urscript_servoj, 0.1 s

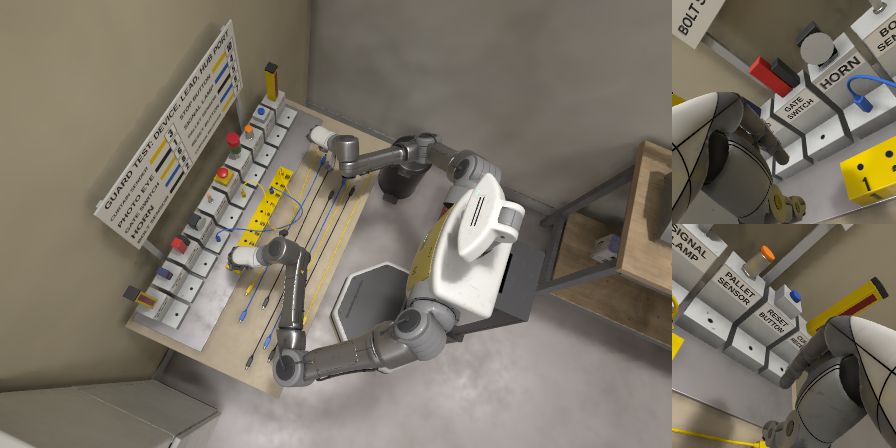R joints 17 39 -34 116 -4 -89 53, 602 -328 173, 11 -26 -96, 96 -22 17, 22, tips 14 24 134, 16 78 135, 7 47 80, -11 43 71. L joints 39 39 -61 111 4 -96 77, 639 207 174, 11 25 -96, -96 -23 -17, 21, tips 14 -25 135, 16 -77 136, 7 -47 80, -11 -44 71. Torso joints 871. Base. Camera 341 439 1580, 4 -34 -94, -91 -40 10
servoj([0.3006, 0.6737, -0.5869, 2.0329, -0.0643, -1.5489, 0.9204]) # right
rq_move(201) # right
set_thumb([0.014, 0.024, 0.134]) # right
set_index([0.016, 0.078, 0.135]) # right
set_middle([0.007, 0.047, 0.080]) # right
set_ring([-0.011, 0.043, 0.071]) # right
servoj([0.6827, 0.6858, -1.0564, 1.9300, 0.0755, -1.6753, 1.3389]) # left
rq_move(202) # left
set_thumb([0.014, -0.025, 0.135]) # left
set_index([0.016, -0.077, 0.136]) # left
set_middle([0.007, -0.047, 0.080]) # left
set_ring([-0.011, -0.044, 0.071]) # left
set_torso([0.871])
set_base([0.000, 0.000, 0.0000])

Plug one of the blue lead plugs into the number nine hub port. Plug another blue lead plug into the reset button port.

servoj([0.2968, 0.7192, -0.6874, 1.9965, -0.1339, -1.5664, 0.8417]) # right
set_middle([0.006, 0.047, 0.080]) # right
set_ring([-0.011, 0.044, 0.071]) # right
servoj([0.6736, 0.7793, -1.1298, 1.9639, 0.0695, -1.7132, 1.2161]) # left
set_thumb([0.014, -0.025, 0.134]) # left
set_index([0.017, -0.078, 0.135]) # left
set_ring([-0.011, -0.043, 0.071]) # left
set_base([0.000, 0.000, -0.0002])
